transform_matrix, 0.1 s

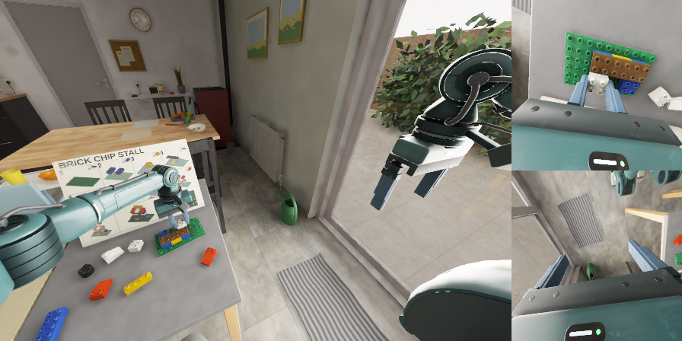R 272 -382 315, 0 0 -100, 0 100 0, 110. L 602 108 41, -1 0 -100, -29 96 0, 31. Base. Camera 112 -27 541, 81 -25 -54, -30 -95 0
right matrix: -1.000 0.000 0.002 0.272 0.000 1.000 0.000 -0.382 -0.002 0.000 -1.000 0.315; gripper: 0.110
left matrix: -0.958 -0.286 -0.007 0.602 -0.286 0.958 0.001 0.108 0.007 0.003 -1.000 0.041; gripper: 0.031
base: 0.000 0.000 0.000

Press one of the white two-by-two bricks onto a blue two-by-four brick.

right matrix: -1.000 0.000 -0.001 0.274 0.000 1.000 0.000 -0.382 0.001 0.000 -1.000 0.315
left matrix: -0.958 -0.286 -0.009 0.602 -0.286 0.958 0.003 0.108 0.008 0.005 -1.000 0.040; gripper: 0.019
